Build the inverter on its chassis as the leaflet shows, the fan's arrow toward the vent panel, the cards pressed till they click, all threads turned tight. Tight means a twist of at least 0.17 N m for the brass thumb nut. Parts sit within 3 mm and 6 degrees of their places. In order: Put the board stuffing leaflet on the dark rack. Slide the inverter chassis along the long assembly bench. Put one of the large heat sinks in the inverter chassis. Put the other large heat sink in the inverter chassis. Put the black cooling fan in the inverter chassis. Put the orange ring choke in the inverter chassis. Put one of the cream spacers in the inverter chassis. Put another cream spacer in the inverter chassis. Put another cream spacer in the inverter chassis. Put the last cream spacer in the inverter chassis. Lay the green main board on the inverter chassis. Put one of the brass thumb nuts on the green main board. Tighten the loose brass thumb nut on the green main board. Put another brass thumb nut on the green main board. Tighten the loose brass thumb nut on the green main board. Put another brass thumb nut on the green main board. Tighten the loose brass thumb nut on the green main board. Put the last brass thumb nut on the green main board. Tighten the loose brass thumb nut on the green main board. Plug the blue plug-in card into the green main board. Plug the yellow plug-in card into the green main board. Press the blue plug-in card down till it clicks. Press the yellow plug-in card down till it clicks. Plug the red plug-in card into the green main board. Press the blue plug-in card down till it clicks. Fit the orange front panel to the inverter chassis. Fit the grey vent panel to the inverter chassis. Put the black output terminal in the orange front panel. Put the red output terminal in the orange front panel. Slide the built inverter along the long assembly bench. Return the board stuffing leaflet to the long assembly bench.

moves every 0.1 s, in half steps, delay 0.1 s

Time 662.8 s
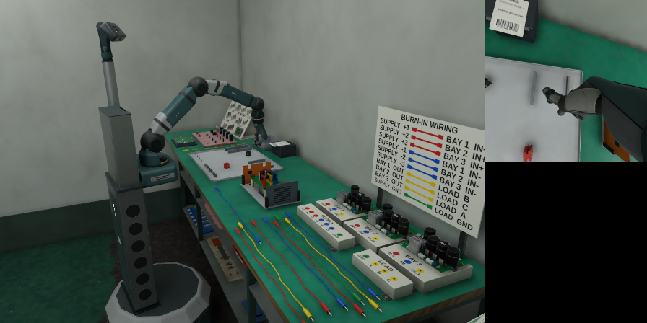C519 R507646747444581518577559478000t568552608i520543618m505535574e442559697

R477540603500512502500
R480556595500512500500
R482564587500512500500
R485562573500512500500
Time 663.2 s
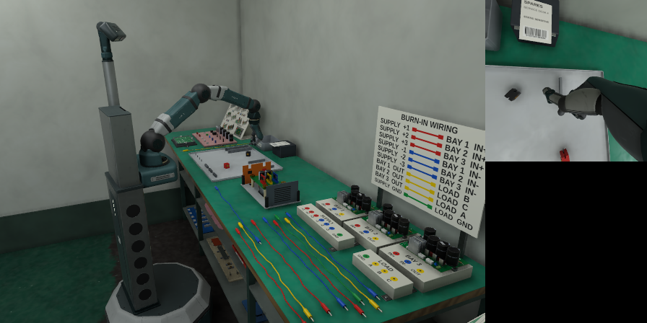C519 R503654766444580522575560471000t568552608i520543618m505535574e443568706

R486554561500510500500
R489538545500506500500
R494524530500504500500
R497512514
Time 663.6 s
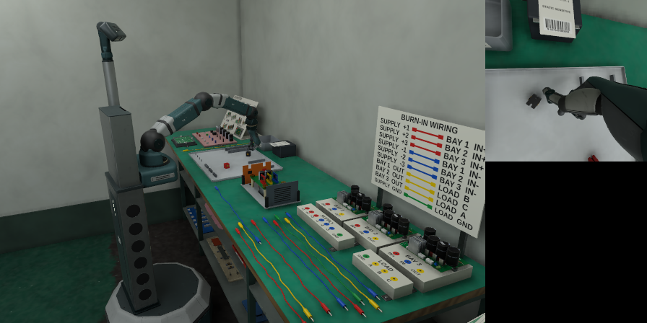C519 R500665780445580525572560466000t568552608i520543618m505535574e444579715

hold
hold
hold
hold
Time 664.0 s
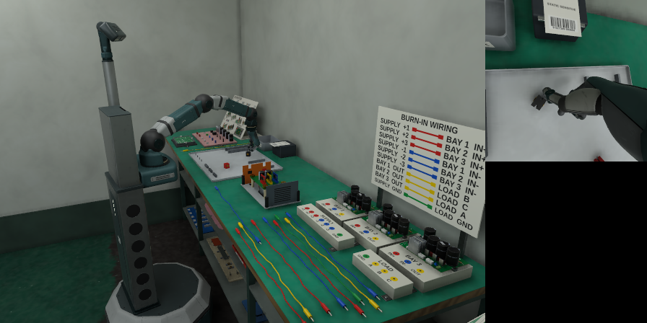C519 R500666781446580526572560465000t568552608i520543618m505535574e444581716

hold
hold
R502500498
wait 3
R491504515t501498500
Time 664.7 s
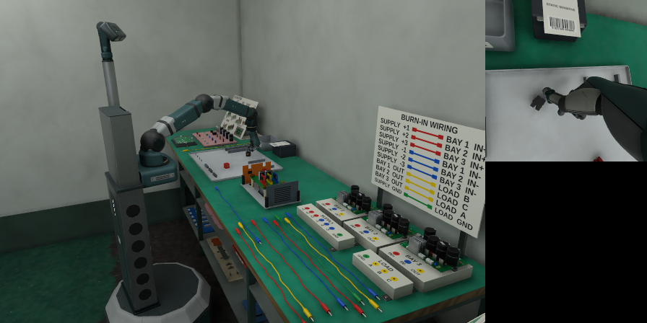C519 R500666781446580526572560465000t568552608i520543618m505535574e444581716

R482510529500502500500
R478518537
R480524535500502500500
R488530523
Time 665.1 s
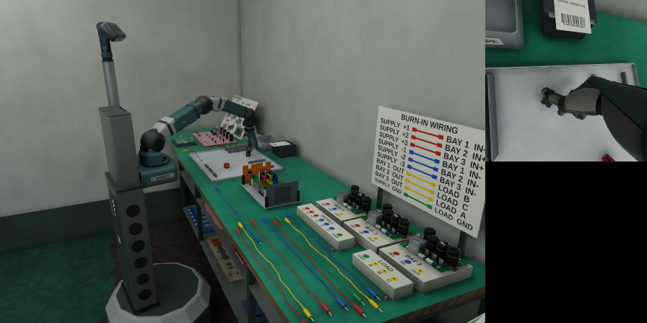C519 R497669787446580526572560465000t569550608i520543618m505535574e443583719

R495534510
R500528502
R502520502
R502510504
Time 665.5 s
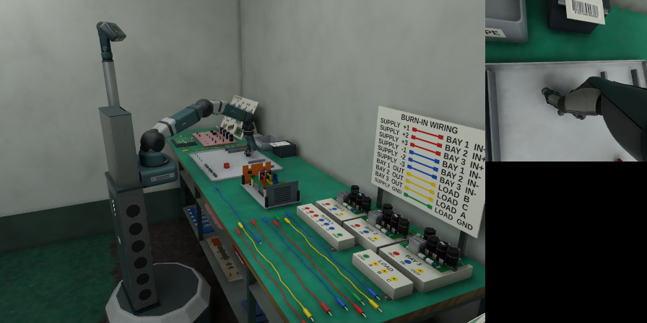C519 R496675789446580527571560464000t569550608i520543618m505535574e443588721

hold
hold
hold
Rt488508502
hold
